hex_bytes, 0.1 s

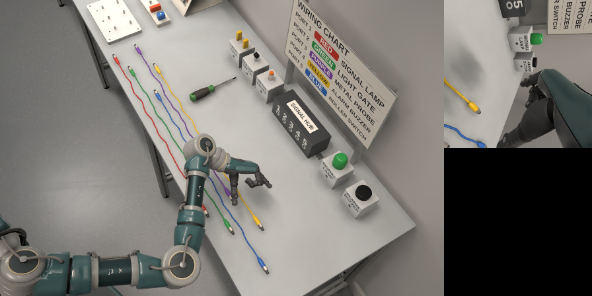R 90 1172 551, 33 71 -62, 88 1 47, 72, tips 15 -12 123, 16 105 124, 6 43 74, -10 40 66, -21 39 60. Base. Camera 1300, 0 86 52, 100 0 0

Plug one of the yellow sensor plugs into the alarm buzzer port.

843804840800800800412800800800800800800800800800800800800800800800800800800
